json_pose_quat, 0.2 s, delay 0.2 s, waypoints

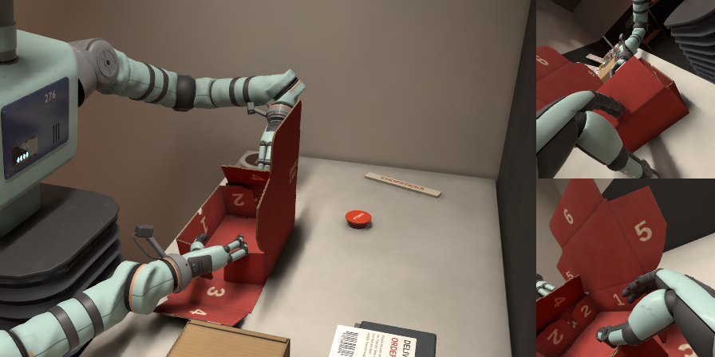R 428 42 878, -14 97 -19, 98 16 7, 53, tips 18 8 105, 17 74 106, 5 73 105. L 431 316 893, -3 -24 -97, -13 96 -23, 81, tips 13 11 103, 17 -89 104, 3 -89 105. Base. Camera 783 -838 1467, -26 86 -44, 96 29 0
{"right": {"position": [0.428, 0.042, 0.878], "rotation": [0.466, -0.482, -0.602, -0.434], "gripper": 0.053, "thumb": [0.018, 0.008, 0.105], "index": [0.017, 0.074, 0.106], "middle": [0.005, 0.073, 0.105]}, "left": {"position": [0.431, 0.316, 0.893], "rotation": [0.023, 0.065, -0.991, 0.118], "gripper": 0.081, "thumb": [0.013, 0.011, 0.103], "index": [0.017, -0.089, 0.104], "middle": [0.003, -0.089, 0.105]}, "base": [0.000, 0.000, 0.000]}

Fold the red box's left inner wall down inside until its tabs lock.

{"right": {"position": [0.428, 0.043, 0.874], "rotation": [0.467, -0.481, -0.600, -0.437], "gripper": 0.056, "thumb": [0.012, 0.006, 0.104], "middle": [0.003, 0.073, 0.105]}, "left": {"position": [0.432, 0.316, 0.892], "rotation": [0.024, 0.067, -0.991, 0.117], "middle": [0.003, -0.091, 0.106]}, "base": [0.000, 0.000, -0.001]}
